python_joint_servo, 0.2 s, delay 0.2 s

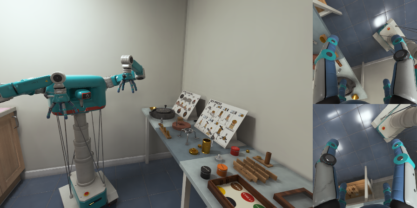R joints 76 52 -51 110 94 -106 -16, 415 -186 252, 0 0 -100, 0 100 0, 126, tips 0 -73 123, 72 0 123, 0 72 123, -72 0 123. L joints 94 60 -58 95 -74 109 -30, 449 231 367, 0 0 -100, 0 -100 0, 126, tips 0 73 123, 73 0 123, 0 -73 123, -73 0 123. Torso joints 480. Base. Camera 1411 -330 532, -73 64 -23, 66 75 2
right.servo_j([1.326, 0.899, -0.896, 1.923, 1.635, -1.848, -0.287])
right.gripper.move(0.126)
right.move_thumb(0.000, -0.073, 0.123)
right.move_index(0.072, 0.000, 0.123)
right.move_middle(0.000, 0.072, 0.123)
right.move_ring(-0.072, 0.000, 0.123)
left.servo_j([1.640, 1.041, -1.012, 1.657, -1.284, 1.906, -0.524])
left.gripper.move(0.126)
left.move_thumb(0.000, 0.073, 0.123)
left.move_index(0.073, 0.000, 0.123)
left.move_middle(0.000, -0.073, 0.123)
left.move_ring(-0.073, 0.000, 0.123)
torso.move(0.480)
base.move(0.000, 0.000, 0.000)

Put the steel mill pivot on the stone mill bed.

right.servo_j([1.329, 0.894, -0.897, 1.920, 1.635, -1.849, -0.284])
left.servo_j([1.639, 1.046, -1.009, 1.664, -1.281, 1.906, -0.522])
base.move(0.059, -0.004, 0.266)
